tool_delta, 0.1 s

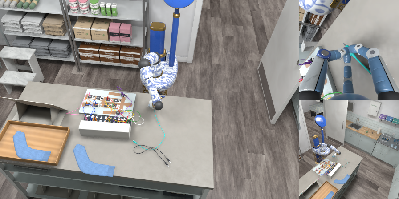R 47 1763 1456, -16 71 69, 18 71 -68, 1, tips 0 -6 143, 10 1 144, -10 0 144. Base. Camera 1796, 1 76 65, 100 -1 0

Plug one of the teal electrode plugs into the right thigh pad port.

R500490489500501501516t500518488i474490480m527490480 B500500500
